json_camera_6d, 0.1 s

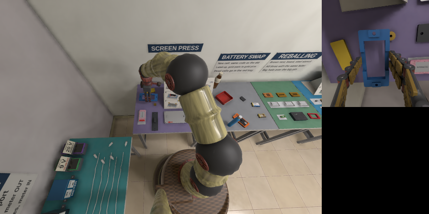R -99 -87 913, -4 46 89, -3 89 -46, 67. Camera 1504, 0 -53 -85
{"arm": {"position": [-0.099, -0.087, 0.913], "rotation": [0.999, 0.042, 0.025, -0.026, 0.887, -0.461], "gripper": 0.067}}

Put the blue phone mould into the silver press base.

{"arm": {"position": [-0.090, -0.058, 0.870], "rotation": [0.992, 0.067, 0.103, -0.029, 0.942, -0.334], "gripper": 0.062}}
